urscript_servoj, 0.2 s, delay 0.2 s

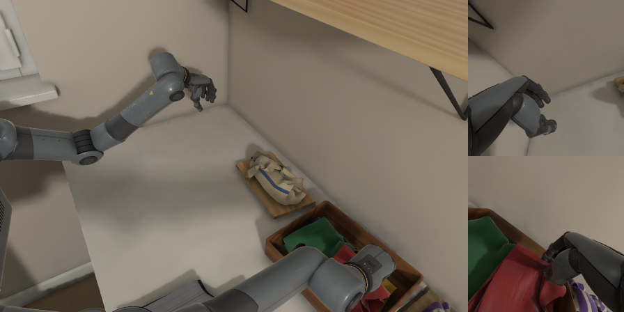R joints 73 45 -76 46 88 -18 5, 861 -294 74, 40 10 -91, 89 21 41, 0, tips 18 43 121, 25 59 124, 6 59 124, -13 54 121. L joints 41 28 -3 92 0 -92 37, 690 369 184, 18 10 -98, -83 -51 -21, 36, tips 17 -20 124, 26 -73 125, 6 -74 124, -15 -74 121. Torso joints 531. Camera 405 -538 740, 31 70 -64, 92 -38 3
servoj([1.2695, 0.7930, -1.3342, 0.8113, 1.5408, -0.3057, 0.0798]) # right
rq_move(255) # right
set_thumb([0.018, 0.043, 0.121]) # right
set_index([0.025, 0.059, 0.124]) # right
set_middle([0.006, 0.059, 0.124]) # right
set_ring([-0.013, 0.054, 0.121]) # right
servoj([0.7191, 0.4908, -0.0528, 1.6035, 0.0079, -1.6063, 0.6530]) # left
rq_move(158) # left
set_thumb([0.017, -0.020, 0.124]) # left
set_index([0.026, -0.073, 0.125]) # left
set_middle([0.006, -0.074, 0.124]) # left
set_ring([-0.015, -0.074, 0.121]) # left
set_torso([0.531])

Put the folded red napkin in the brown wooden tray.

servoj([1.2641, 0.7656, -1.3355, 0.7743, 1.5366, -0.2769, 0.0765]) # right
set_thumb([0.019, 0.054, 0.116]) # right
set_index([0.024, 0.048, 0.120]) # right
set_middle([0.006, 0.054, 0.122]) # right
servoj([0.7194, 0.4908, -0.0529, 1.6023, 0.0083, -1.6057, 0.6529]) # left
set_thumb([0.017, -0.021, 0.124]) # left
set_middle([0.006, -0.073, 0.124]) # left
